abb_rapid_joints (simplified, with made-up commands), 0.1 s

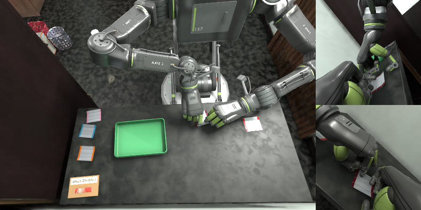R joints 100 38 -108 127 47 -71 91, 444 -80 777, 7 2 -100, 99 16 7, 23, tips 16 21 106, 17 73 108, 6 44 74, -10 40 66, -21 39 59. L joints 61 40 -74 106 95 -21 -28, 470 -35 789, 19 -57 -80, -25 76 -60, 0, tips 21 -44 80, 17 -48 125, 6 -43 74, -10 -40 67, -22 -39 60. Torso joints 237. Base. Camera 754 -172 1512, -45 -8 -89, 0 100 -9
T_ROB_R: MoveAbsJ [100.5,37.9,-108.3,126.8,47.1,-71.1,91.5], v10, fine, tool0;
T_ROB_R: g_MoveTo 22.5;
T_ROB_R: Set_thumb [16.4,20.7,106.1];
T_ROB_R: Set_index [16.7,72.9,107.8];
T_ROB_R: Set_middle [6.3,43.6,74.2];
T_ROB_R: Set_ring [-9.7,40.4,66.0];
T_ROB_R: Set_little [-21.4,39.1,59.5];
T_ROB_L: MoveAbsJ [61.4,40.2,-74.3,105.5,95.2,-20.7,-28.1], v10, fine, tool0;
T_ROB_L: g_MoveTo 0.0;
T_ROB_L: Set_thumb [21.1,-43.9,80.3];
T_ROB_L: Set_index [17.1,-48.4,124.7];
T_ROB_L: Set_middle [5.9,-43.5,74.2];
T_ROB_L: Set_ring [-9.9,-40.0,66.5];
T_ROB_L: Set_little [-22.4,-38.5,59.8];
Set_torso [237.4];
Set_base [0.0,0.0,0.0];

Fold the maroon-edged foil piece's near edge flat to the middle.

T_ROB_R: MoveAbsJ [100.5,39.2,-108.5,125.7,46.5,-67.2,87.3], v60, fine, tool0;
T_ROB_R: g_MoveTo 29.1;
T_ROB_R: Set_thumb [16.5,16.1,108.1];
T_ROB_R: Set_index [15.7,77.8,107.8];
T_ROB_R: Set_middle [6.5,43.6,74.1];
T_ROB_R: Set_ring [-9.8,40.4,65.3];
T_ROB_R: Set_little [-21.3,39.1,59.6];
T_ROB_L: MoveAbsJ [61.0,40.1,-74.5,105.3,95.1,-20.6,-28.5], v40, fine, tool0;
T_ROB_L: Set_thumb [21.0,-44.5,80.2];
T_ROB_L: Set_index [16.5,-48.1,124.9];
T_ROB_L: Set_middle [5.9,-43.5,74.1];
T_ROB_L: Set_ring [-9.9,-40.0,66.4];
T_ROB_L: Set_little [-22.4,-38.6,59.7];
Set_base [0.0,-0.1,0.0];
